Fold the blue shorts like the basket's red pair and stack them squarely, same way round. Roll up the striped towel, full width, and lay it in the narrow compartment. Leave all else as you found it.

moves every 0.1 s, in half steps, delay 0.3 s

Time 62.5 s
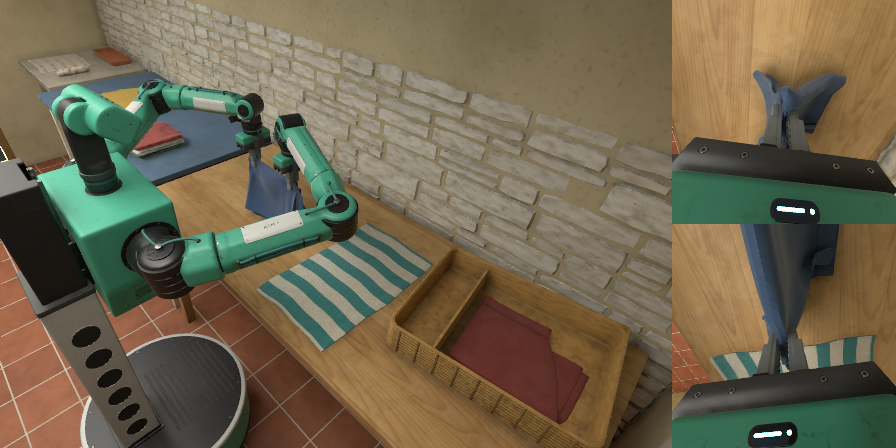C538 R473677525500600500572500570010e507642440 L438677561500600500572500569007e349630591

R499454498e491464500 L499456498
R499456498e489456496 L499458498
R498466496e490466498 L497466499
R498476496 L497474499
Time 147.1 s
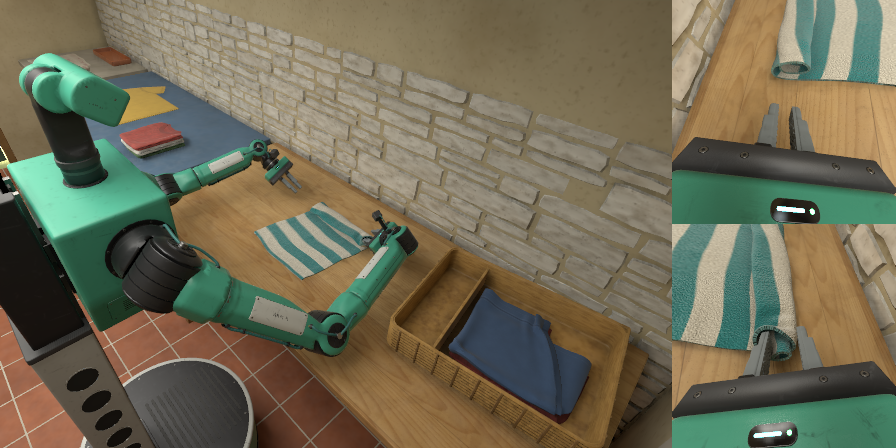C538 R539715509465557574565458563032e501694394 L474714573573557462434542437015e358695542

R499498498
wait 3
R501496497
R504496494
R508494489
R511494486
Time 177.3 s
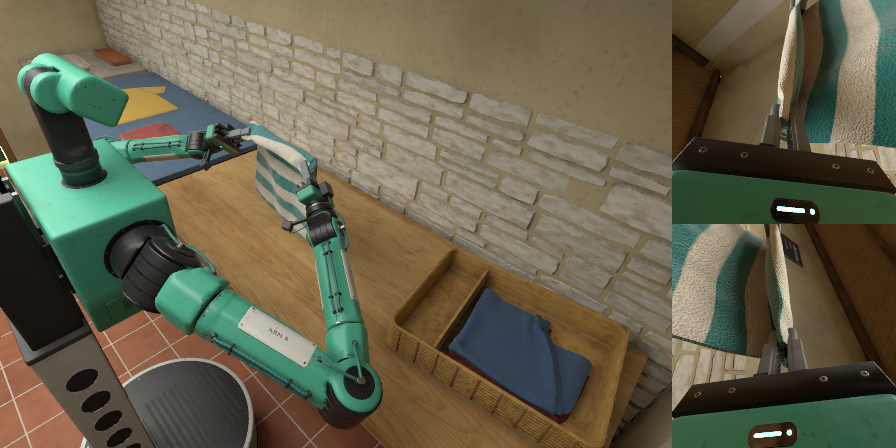C538 R486628480470460587449430450009e513664340 L445628523586460468551571549009e308668554

R496494495526502475500 L495494498525500473500
R498496496526502475500 L495496498525500473500
R497496495526500475500 L494496496523500474500
R497496495526500475500 L494496496523500474500
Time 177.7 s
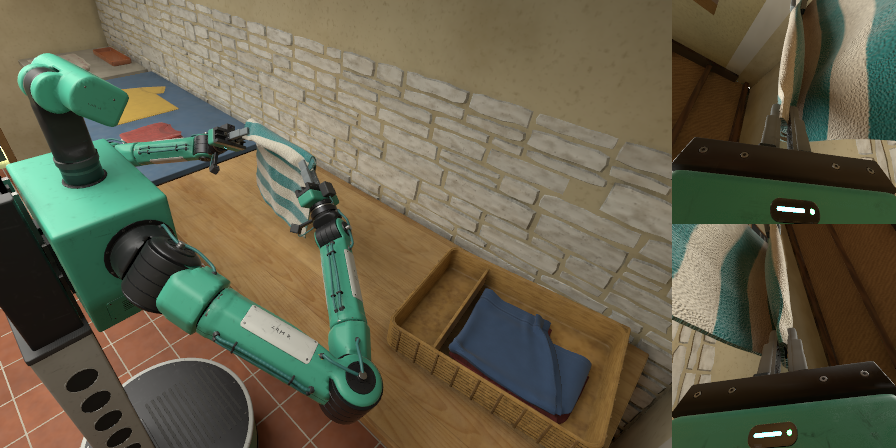C538 R486627479462452579438449440009e514666343 L445627522578452460562550560009e311671554

R496496495526500475500 L494494496525500473500
R496496495526500475500 L494496496525500473500
R497496495526500475500 L495496498525498473500
R497496495525500473500 L495496498525498473500
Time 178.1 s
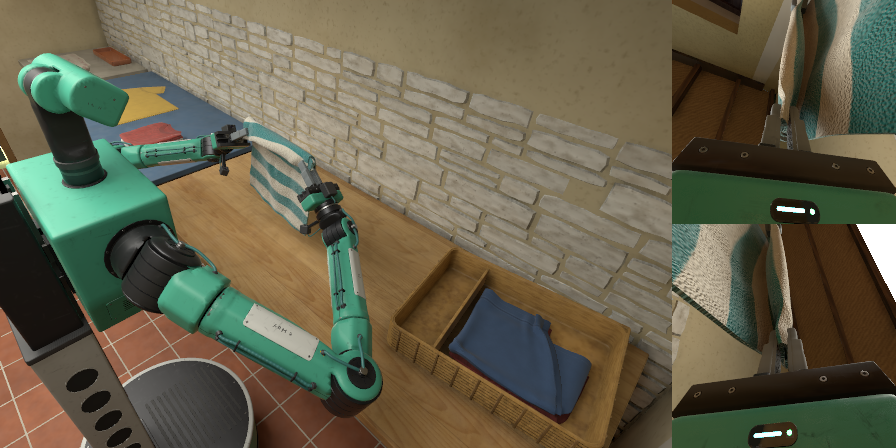C538 R485627479453446570431473433009e514668347 L444627521568446451570527567009e315673554

R495496494525500473500 L494496496526500475500
R495498494526500475500 L494498496523500474500
R497498495526500475500 L494498496523500474500
R496498495526500475500 L494498496525500473500
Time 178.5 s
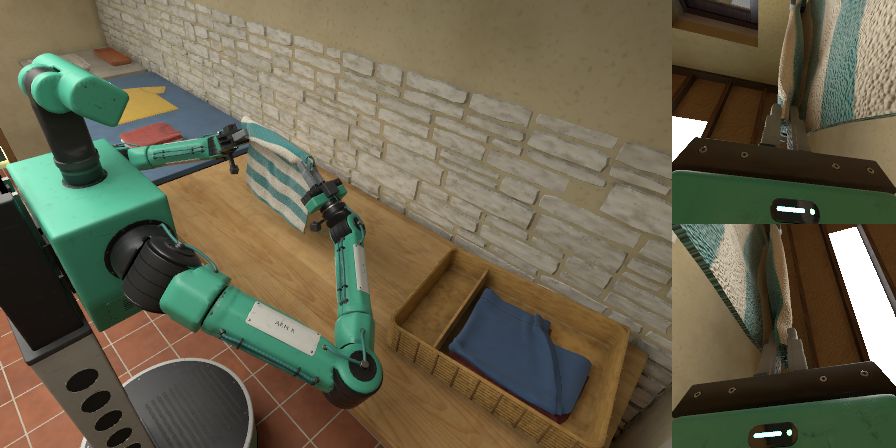C538 R485626478443445560428498430009e515670352 L444627521558444441572502570009e319675555

R496498495526500475500 L495498498525500473500
R496498495526500475500 L494498496525500473500
R497498495525500473500 L494498496525500473500
R497500495525500473500 L494498496525500473500
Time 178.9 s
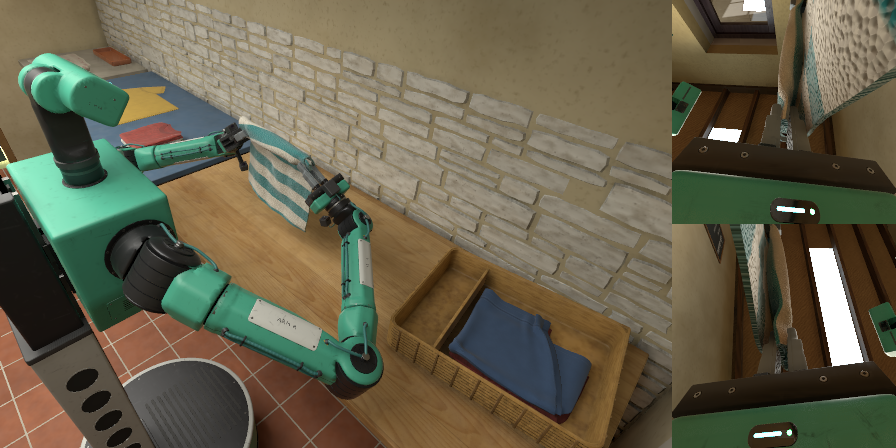C538 R484626478433446551430523432009e516671357 L443627520548446431570477568009e325676555

R496500495526500475500 L494498496526500475500
R496500495526500475500 L495500498526500475500
R497498495524500476500 L495500498523500474500
R497498495524500476500 L494500496523500474500
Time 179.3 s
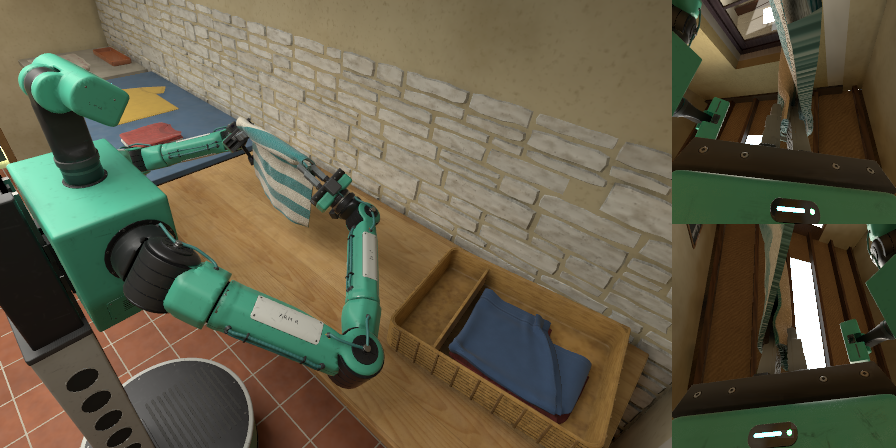C538 R484627477423451541437547439009e517671363 L442627520539451422563453561009e330676556

R497500495526500475500 L496502495525500473500
R496502495526500475500 L495500498525502473500
R496502495524500476500 L495500498524502476500
R497500495522500476500 L496500497522500476500
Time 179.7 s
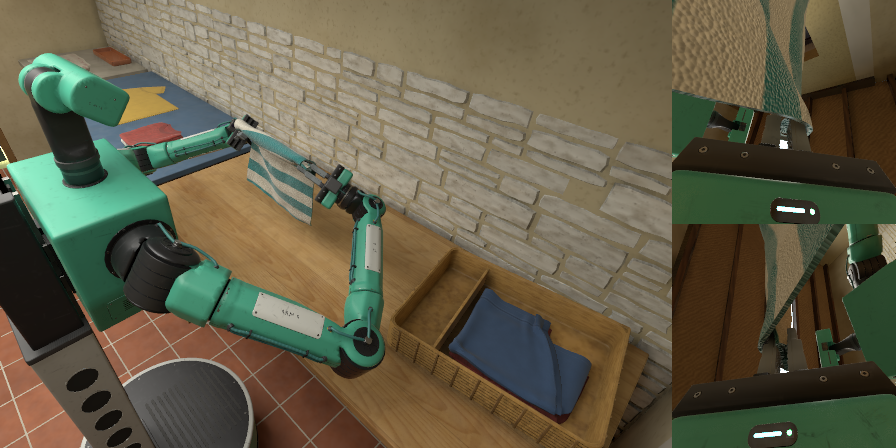C538 R483627477415459534447568449009e517671367 L442627519531459414553433552009e335675556

R498500496519500480500 L496500497519500480500
R498498496513500485500 L495500498513500485500
R498498496507500492500 L496498500507500492500
hold
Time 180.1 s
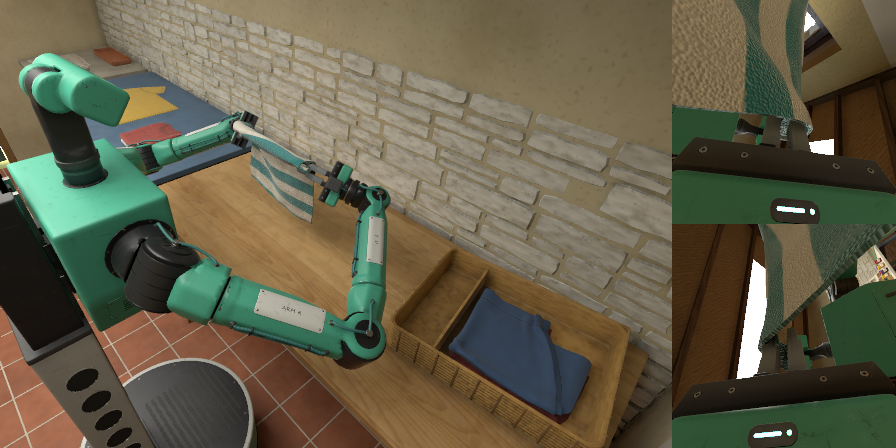C538 R483628476409469528460583461009e518670372 L442628519524469408540417539009e340674557

hold
hold
hold
hold
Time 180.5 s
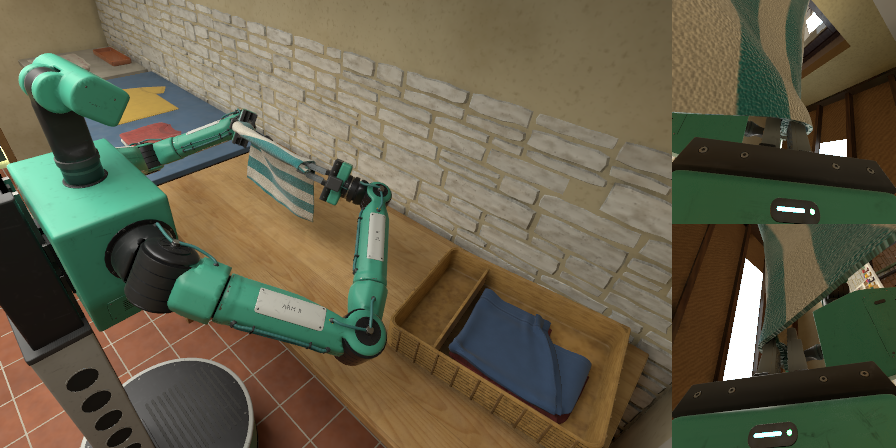C538 R482628476408472526464587465009e519669373 L441628519523472407536414535009e341673558

hold
hold
hold
hold
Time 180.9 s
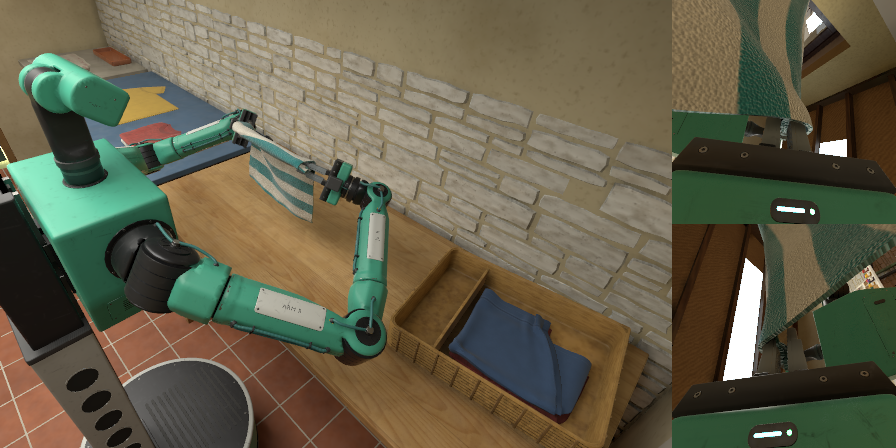C538 R482628476408472526464586465009e519669373 L441628519523472407536414535009e341673558

hold
hold
hold
hold
hold
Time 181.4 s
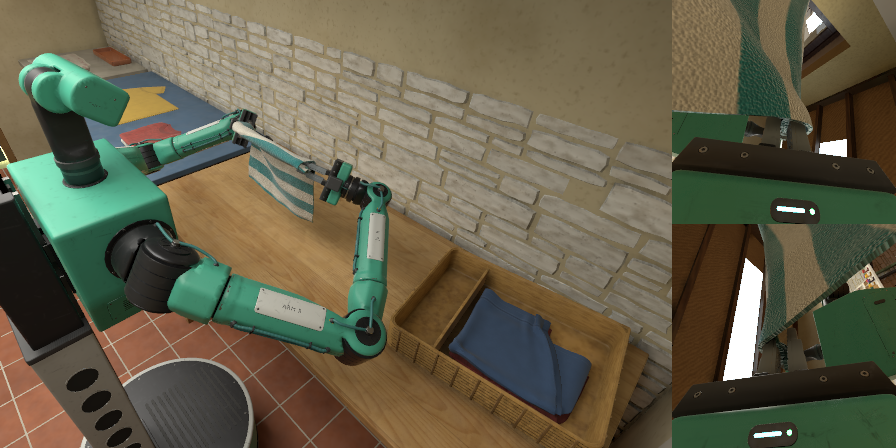C538 R482628476408472526464586465009e519669373 L441628519523472407536414535009e341673558

hold
hold
R499500498505500496500 L496498497502500499500
R498502496512500492500 L496496497504500498500
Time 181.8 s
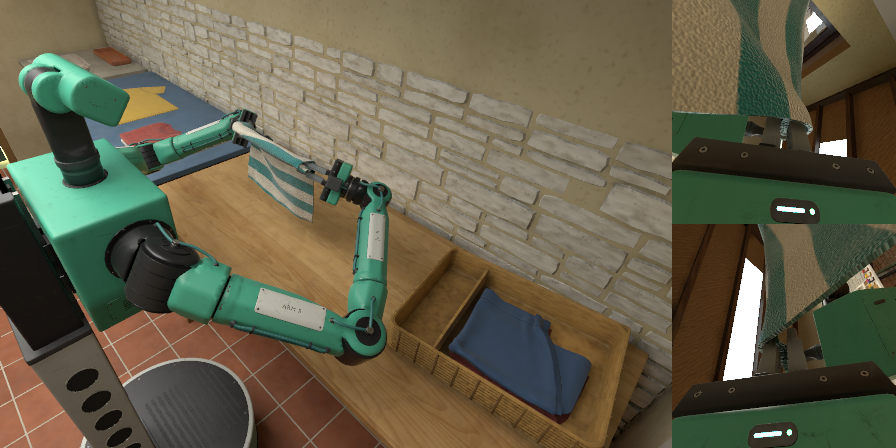C538 R482628476408472526464586465009e519669373 L441628519523472407536414535009e341673558

R498502496518500487500 L497494499505500497500
R497504495521500484500 L497494499505500497500
R497504495524500480500 L496494497506500499500
R496504495526500479500 L495494498506500499500
R496504497527500478500 L495492498508500498500
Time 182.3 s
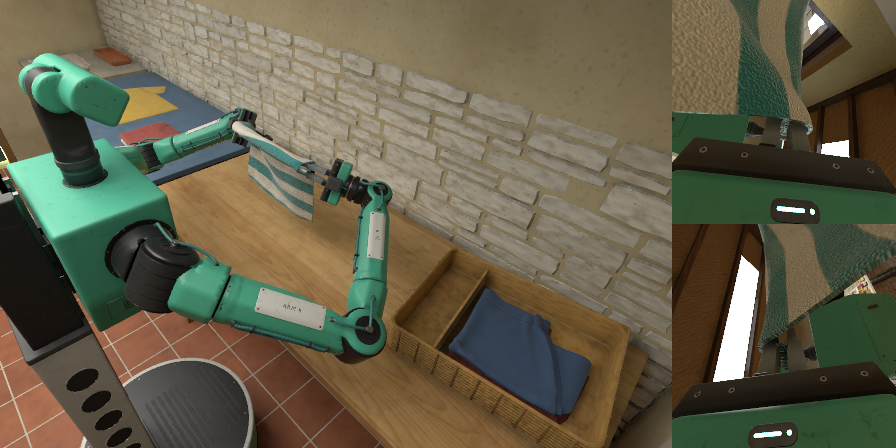C538 R482628476406475525468590471009e519669374 L441627519523474406536413533009e341672558

R498504496527502478500 L496492497508500498500
R498506496527502478500 L496492497508502498500
R497506495527502478500 L496492497508502498500
R496504497527502478500 L496492497508500498500
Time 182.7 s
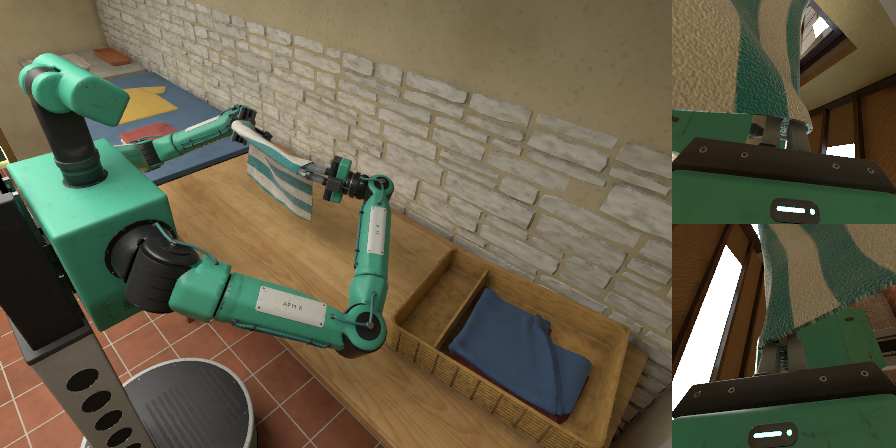C538 R482630476403485521482598488009e519669377 L441627518523478405535411529009e342670559

R496504497527502478500 L496492497508500498500
R496506497526502479500 L495494498508500498500
R499506498526504479500 L495494498508502498500
R499504498527504477500 L496492497506502499500
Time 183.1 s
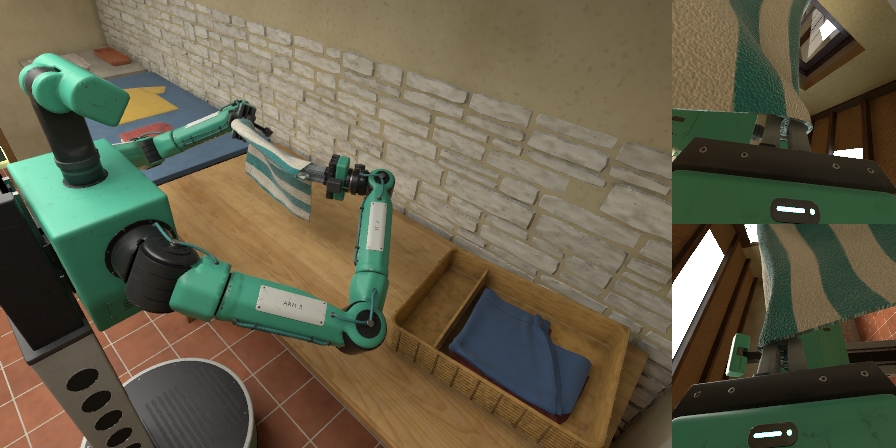C538 R482631475402495521497600508009e519668379 L441625518522483404535410524009e342668560

R498504496527504477500 L496492497506500499500
R496504497526502479500 L496492497508500498500
R497504499525502482500 L496494497508502498500
R499504498519502484500 L497494499505502497500
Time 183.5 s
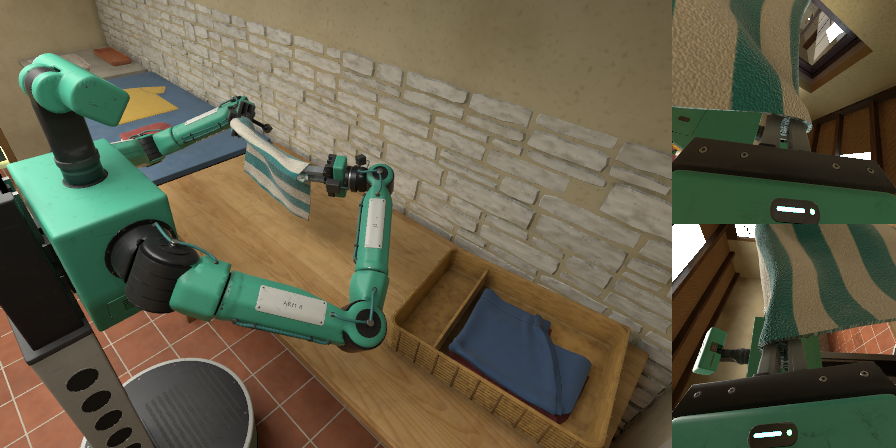C538 R481633476403506524512596526009e519667379 L441624518522487403535408520009e343666561

R499502498514502487500 L497496499504500498500
hold
R498498496
hold
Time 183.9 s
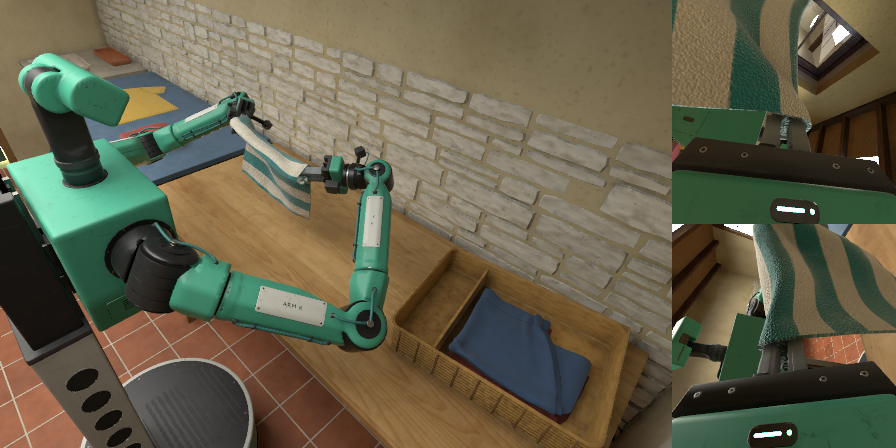C538 R481634476405514527525588541009e519667379 L441623517521491403534407516009e344664561

L497498499
hold
hold
hold
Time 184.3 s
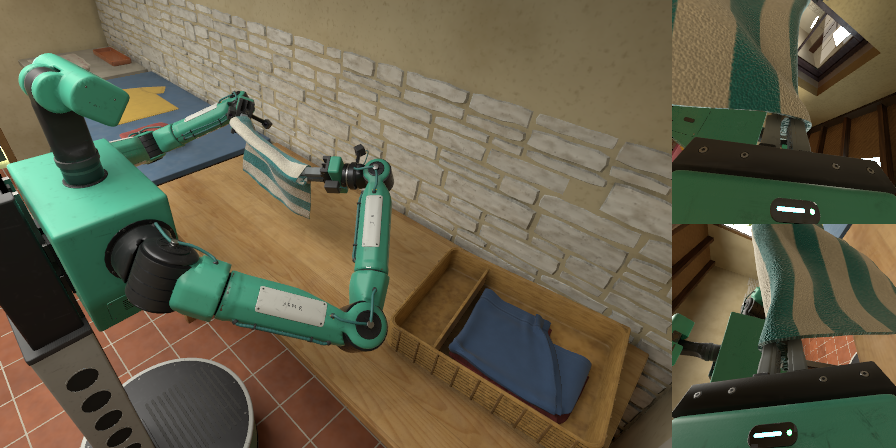C538 R481634476405516528527586543009e519667378 L441623517522492403534407515009e343664561

hold
hold
hold
hold
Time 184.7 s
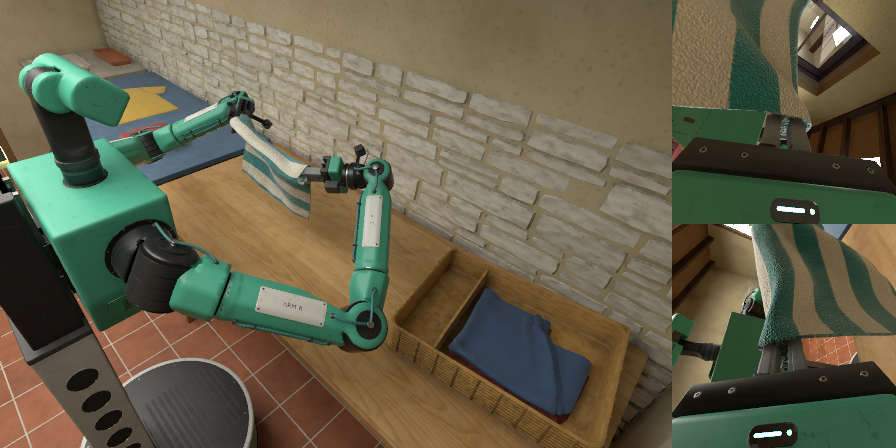C538 R481634476405516528527586543009e519667378 L441623517522492403534407515009e343664561

hold
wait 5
R499500498505502496500 L497498499505502497500
R499502498512502492500e502496495 L497498499512504492500
R499504498516504488500 L497498499518504487500
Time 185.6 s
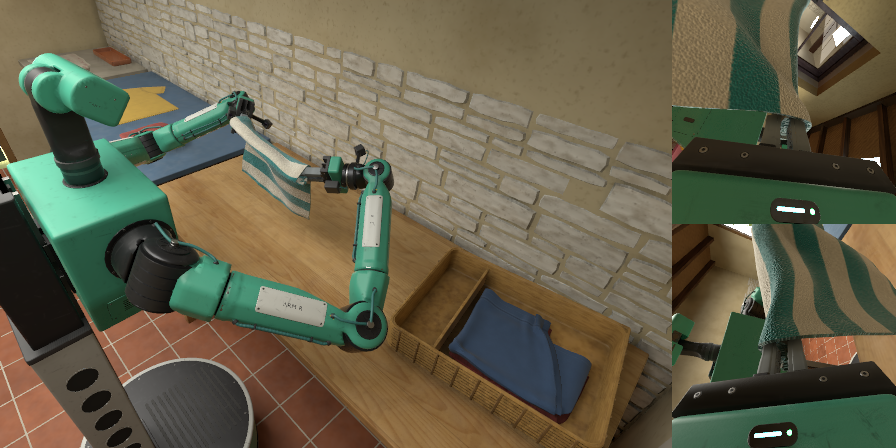C538 R481634476405516528527586543009e519667378 L441623517522492403534407515009e343664561

R500506500521504484500 L497498499521504484500
R500508500524504480500 L496498497523504483500
R500506500526504479500 L496498497524506480500
R500506500524506480500 L497498499526506479500
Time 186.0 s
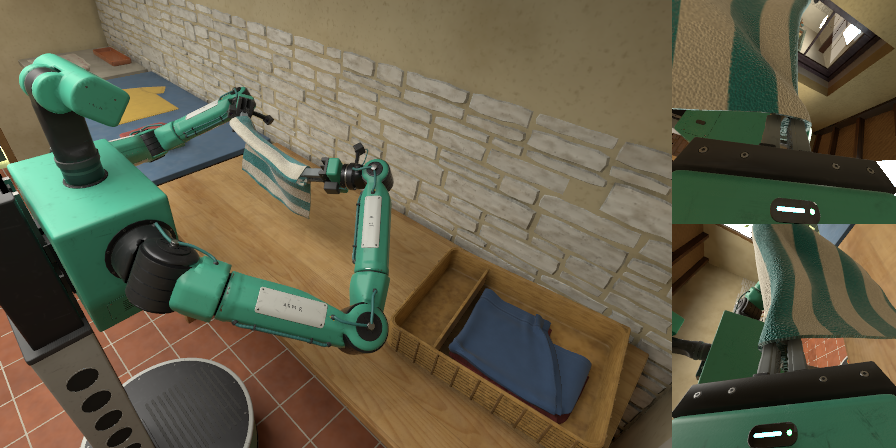C538 R481635476407519531533580549009e520667377 L441623517520500402528404506009e345662562

R500506500524506480500 L497502499526506479500
R500506500523506478500 L497502499525506477500
R502504499523506478500 L496504500522508476500
R502504499522506476500 L496504502522508476500
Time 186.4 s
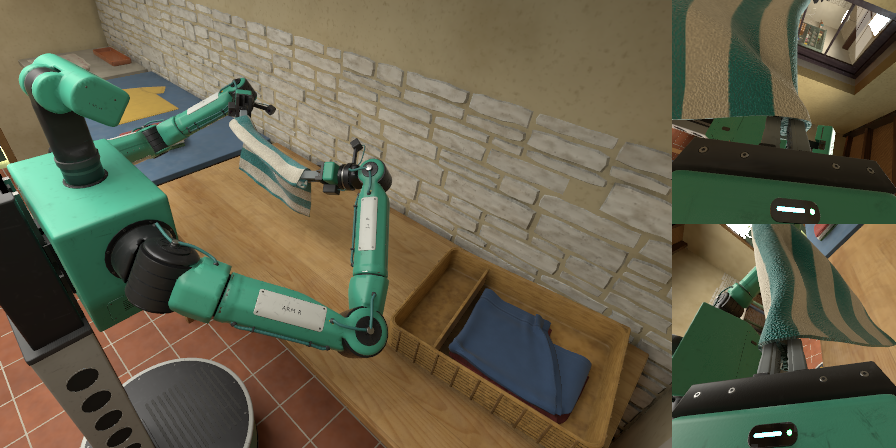C538 R481637476411526538546565561009e519667375 L441623517517514402515402489009e348659563

R502504499520506477500 L498504501523506478500
R500504500520506477500 L498506501522506476500
R500506500520506477500 L497506499522506476500
R503506501522506476500 L496506502523508478500
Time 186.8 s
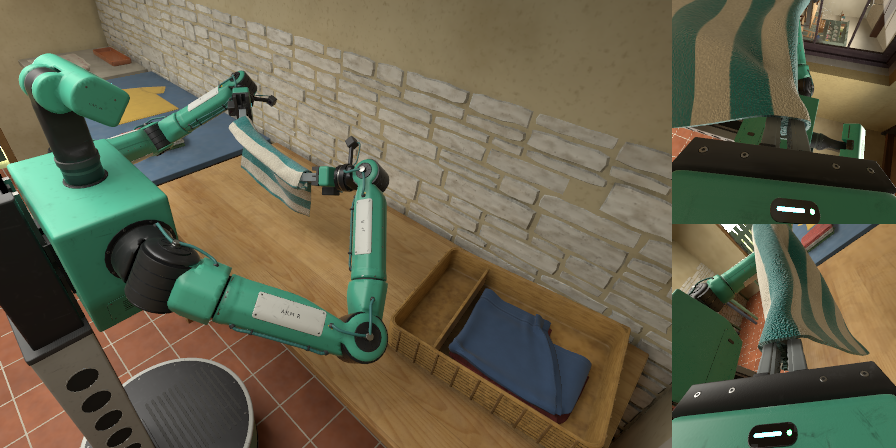C538 R482638477418532547557546568009e519668372 L441625517516527405498404473009e351656563

R503506501522508476500 L496506502523508478500
R502506499520508477500 L498508501522506476500
R502506499520506477500 L498508501522506476500
R500506500520506477500 L496508502522506476500
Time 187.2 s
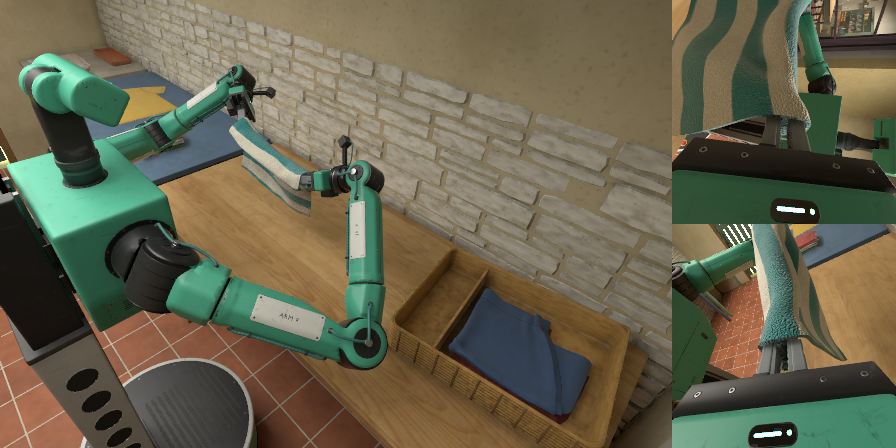C538 R482639478425537555566526571009e519668369 L441626518516539409482411458009e353654564

R503506501520506477500 L498510501523508478500
R502506499520506477500 L498510501523508478500
R502506499520506477500 L499510503523506478500
R500506500520506477500 L499510503522506476500
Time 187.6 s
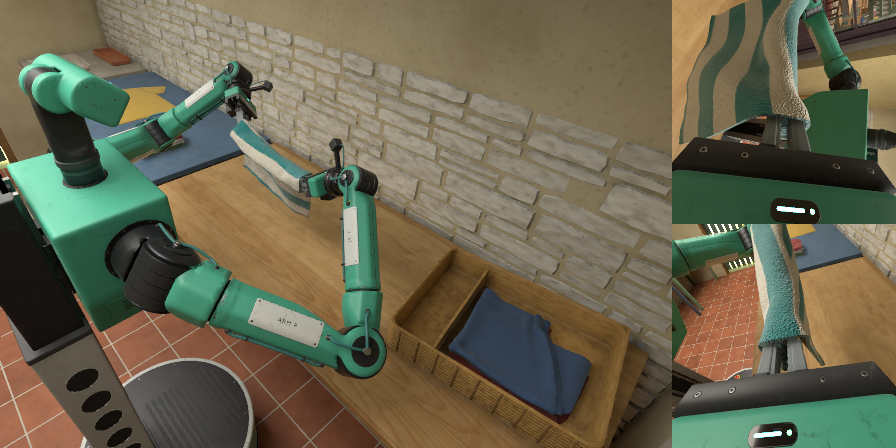C538 R483641478434539564571505570009e518669365 L441628518520550416466423446009e353653564

R501508502522506476500 L499510503522506476500
R503508501522508476500 L499510503523508478500
R502508499520508477500 L498510501523508478500
R502508499518506478500 L498510501523506478500
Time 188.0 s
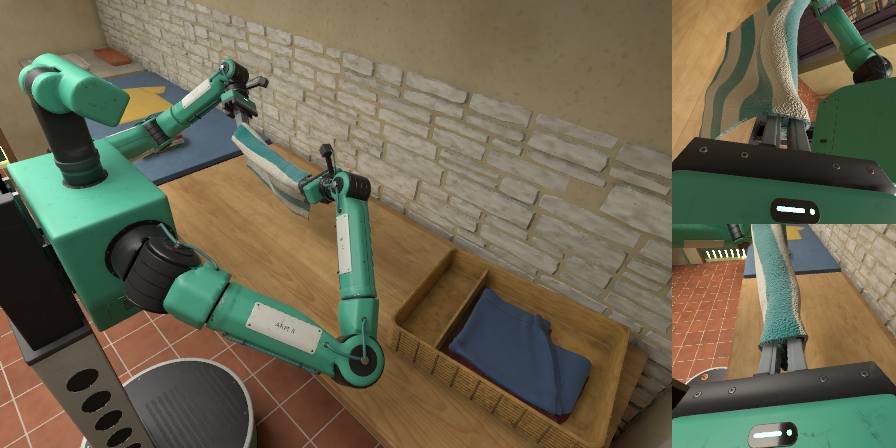C538 R483643479443539572573484567009e517671361 L441631518525559423452438437008e352653564

R502508499518506481500 L499510503521506479500
R500506500517506483500 L499506503517506483500
R499504498512504488500 L498504501512504488500
R501500497506502493500
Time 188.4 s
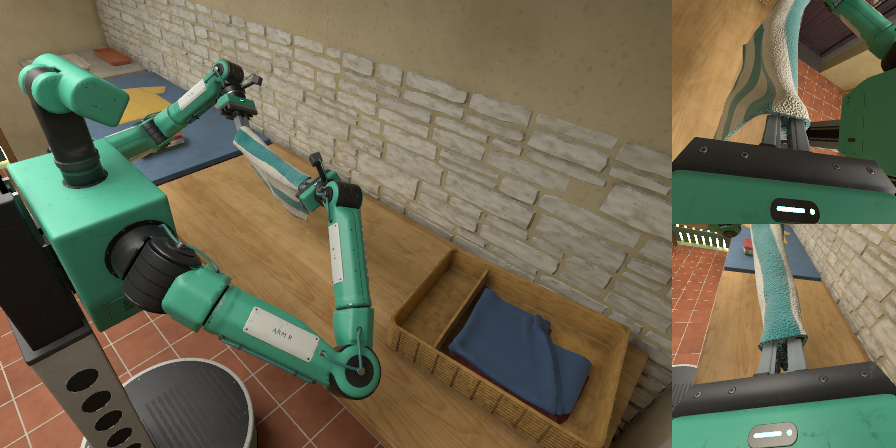C538 R484645479452536580572463560009e515673356 L442633519531566432441457431008e351653564

L496500500503500496500
R499498498
hold
L497498499
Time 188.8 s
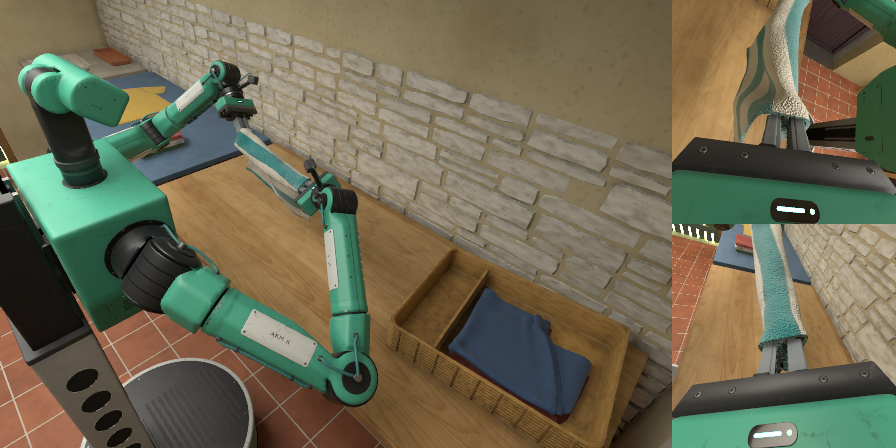C538 R484646479456534583570455555009e513674354 L442634519534568436437466430008e350653564

hold
hold
hold
hold
hold
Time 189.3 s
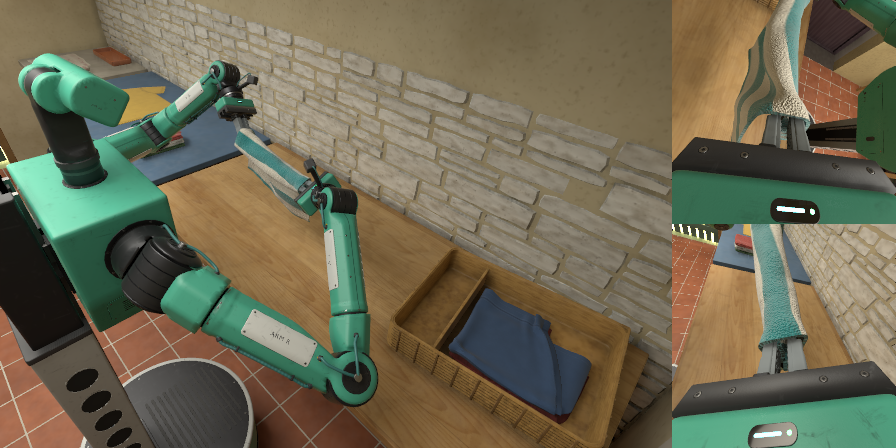C538 R484646479456534583570455555009e513674354 L442635519535568436437466430008e349653564

hold
hold
hold
R496510495499500498500 L495514498
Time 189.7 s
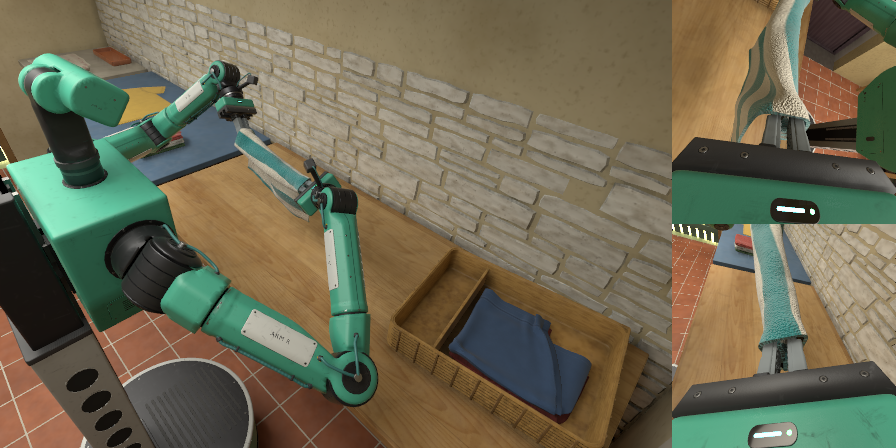C538 R484646479456534583570455555009e513674354 L442635519535568436437466430008e349653564

R494524492498500496500 L491532495499500498500
R492538488497502495500 L488550493496500495500
R492546488495502494500 L487560491496500495500
R490552489493500494500 L488568493496502495500
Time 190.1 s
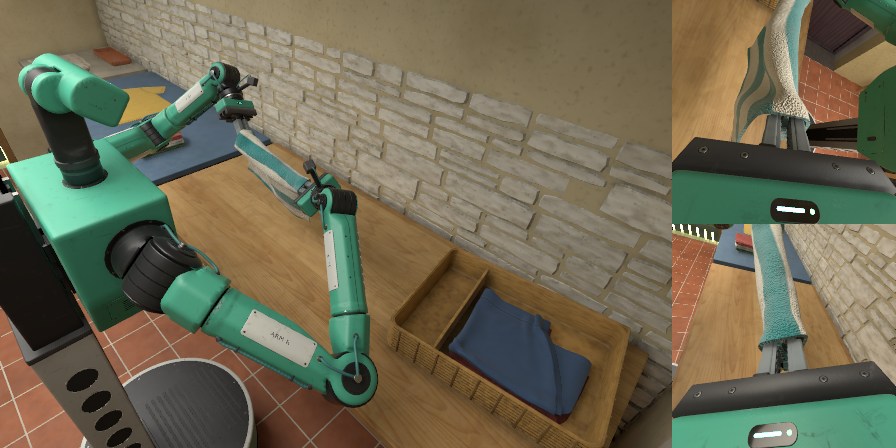C538 R484647479456535583569454556009e513674353 L442637519535568436437466430008e349654564

R493556490492500493500 L490572493496502495500
R497556493494502492500 L493572494496500495500
R497554495495502494500 L494570496496500495500
R497550495493500494500 L495564498496502495500
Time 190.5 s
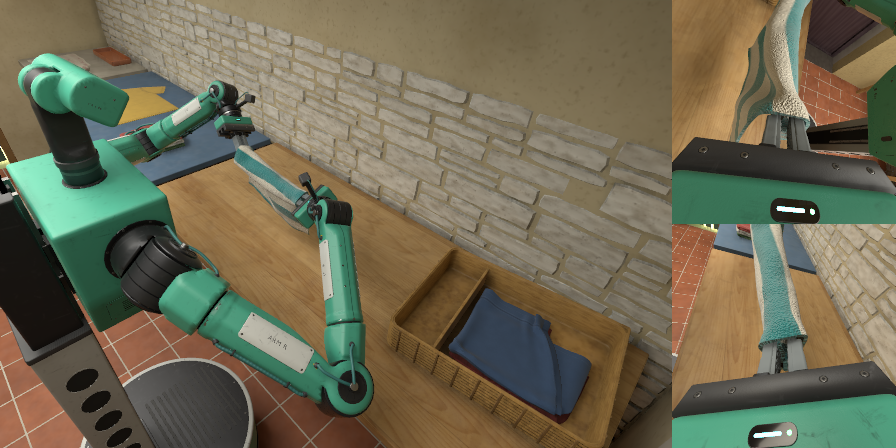C538 R482657477458539582568454557009e511676349 L440650517537565433436466432008e342662562

R500550496493500494500 L497566499496502495500
R501548497494502492500 L500564500496500495500
R504546500495502494500 L502562504496500495500
R512544512495502494500 L509558514
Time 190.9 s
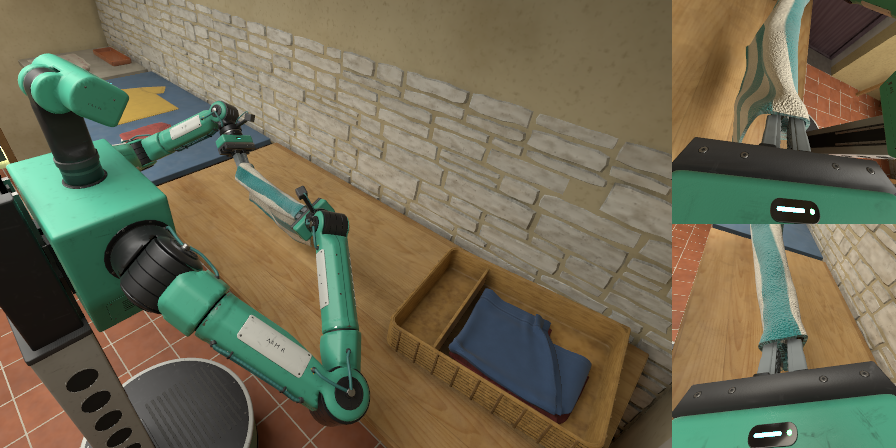C538 R482669476460545580566454559009e509678346 L439664517539561431434466433008e335670559

R522542523493500494500 L520556524498502496500
R530540532494500492500 L529552533498502496500
R535538537495502494500 L533550538
R533536538 L532542540499500498500
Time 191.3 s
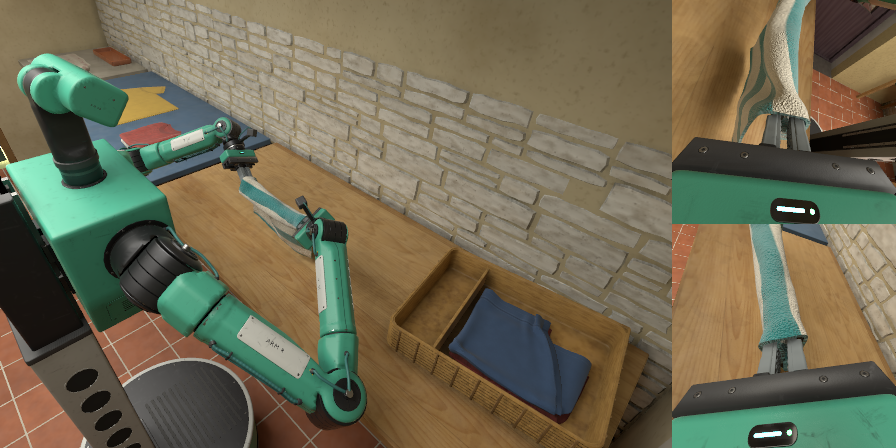C538 R484679478463549579565453560009e508680346 L441677518540558429433466434008e331677556

R532534536 L531536538
R532532536 L531534538
R533530538499502498500 L531532538503502501500
R536528540498502496500 L533530542
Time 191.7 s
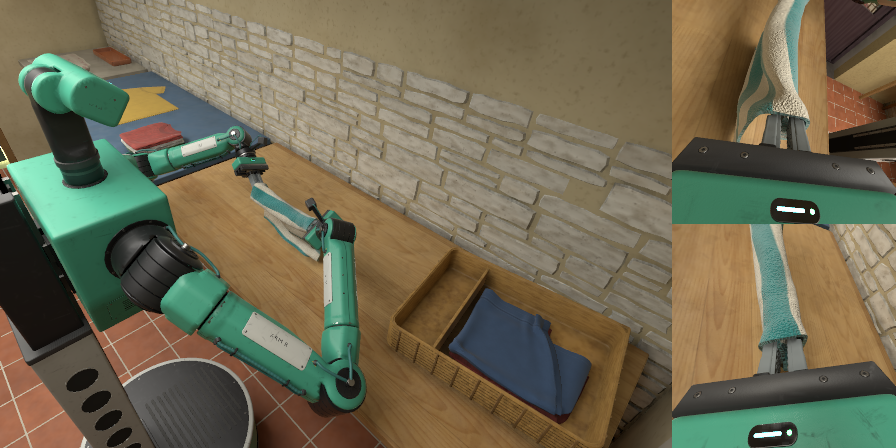C538 R491687486464553577564454561009e508683353 L448687526541556428432465435008e336681554

R537526542 L534528544
R535526543 L535528546
R535526543 L535526546
R537526542 L534526544503500501500
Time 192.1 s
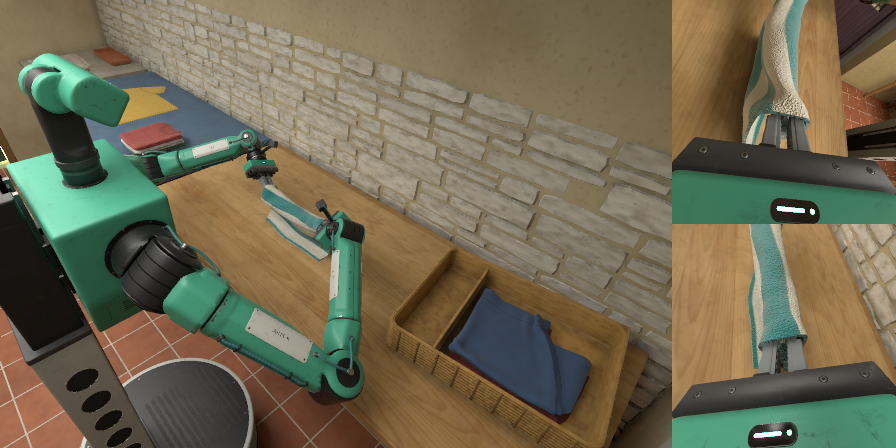C538 R498694494465554577564453561009e508687361 L455694535540557428432465435008e343682553

R536524540 L534526544
R536526540499502498500 L535526543
R537526542 L534526544
R537524542498502496500 L534526544503500501500
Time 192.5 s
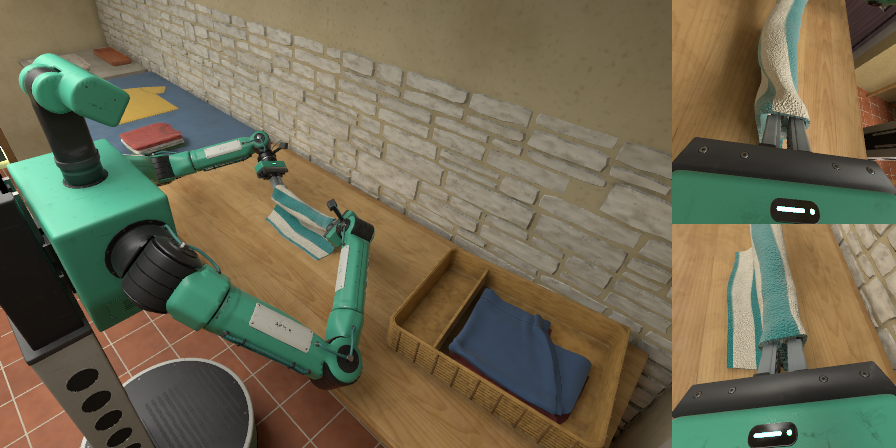C538 R505700504465554577564453561009e507689371 L462700544540557428432466435008e352681553

R535524541 L534526544
R534522539 L533524542
R533520538 L531522538503500501500
R528514531 L526518532
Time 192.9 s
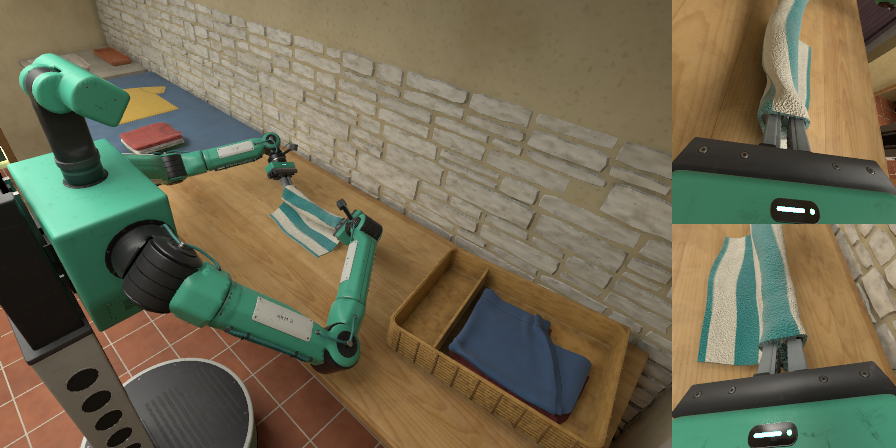C538 R513706513466555576564453562009e507690381 L470706553539558429432466435008e363679552

R519510522 L517512523503502501500
R511504510 L505504511
L499498503
hold
